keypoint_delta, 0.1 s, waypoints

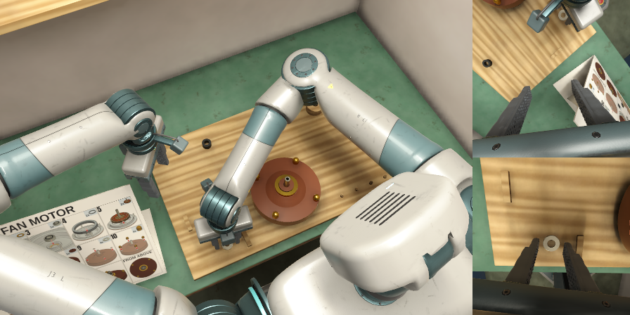R -54 1084 307, 0 100 0, 96 0 28, 44. L -201 871 398, 0 100 0, -17 0 -98, 72. Base. Camera 1128, -2 89 45, 100 3 0

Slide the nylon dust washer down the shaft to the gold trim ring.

R501516500499501500499501500 L500500500 B500500500
